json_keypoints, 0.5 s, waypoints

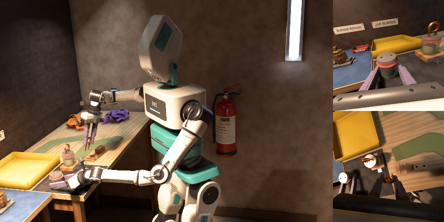R 400 -320 126, 27 -7 -96, -91 -34 -23, 35. L 625 -174 22, 55 -78 -31, -82 -57 0, 60. Base. Camera 954 1556 921, -46 -83 -32, -86 50 -6
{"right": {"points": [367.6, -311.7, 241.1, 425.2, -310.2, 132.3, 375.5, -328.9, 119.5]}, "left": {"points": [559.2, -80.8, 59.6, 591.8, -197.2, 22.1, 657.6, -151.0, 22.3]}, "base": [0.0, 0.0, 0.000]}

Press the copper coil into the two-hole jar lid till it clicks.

{"right": {"points": [554.0, -198.0, 258.0, 585.4, -189.7, 140.8, 548.5, -205.2, 136.7]}, "left": {"points": [559.0, -80.8, 59.9, 593.5, -195.9, 22.3, 655.7, -152.2, 22.6]}}
